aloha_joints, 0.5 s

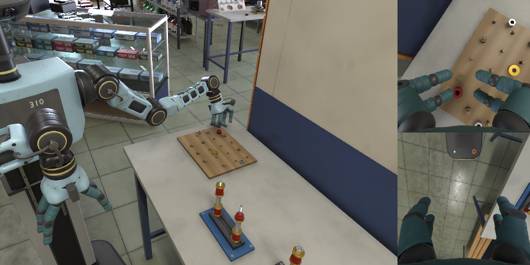R joints 100 20 -83 99 101 -98 -9, 411 -8 292, 0 0 -100, 0 100 0, 112, tips 19 -66 131, 19 66 131, -19 66 131, -19 -66 131. L joints -7 40 88 64 34 -94 25, 158 766 73, 43 12 -89, 30 -95 1, 33, tips 19 24 109, 19 -25 109, -19 -24 109, -19 24 109. Torso joints 787. Base. Camera 883 -94 802, -60 57 -57, 67 74 3
[-0.127, 0.704, 1.538, 1.114, 0.592, -1.635, 0.435, 0.29, 0.019, 0.024, 0.109, 0.019, -0.025, 0.109, -0.019, -0.024, 0.109, -0.019, 0.024, 0.109, 1.737, 0.343, -1.450, 1.725, 1.755, -1.718, -0.165, 1.00, 0.019, -0.066, 0.131, 0.019, 0.066, 0.131, -0.019, 0.066, 0.131, -0.019, -0.066, 0.131, 0.787, 0.000, 0.000, 0.000]

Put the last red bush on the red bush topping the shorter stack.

[-0.160, 0.737, 1.557, 0.969, 0.589, -1.559, 0.345, 0.29, 0.019, 0.024, 0.109, 0.019, -0.025, 0.109, -0.019, -0.024, 0.109, -0.019, 0.024, 0.109, 1.738, 0.343, -1.451, 1.725, 1.755, -1.719, -0.165, 1.00, 0.019, -0.066, 0.131, 0.019, 0.066, 0.131, -0.019, 0.066, 0.131, -0.019, -0.066, 0.131, 0.787, 0.000, 0.000, 0.000]
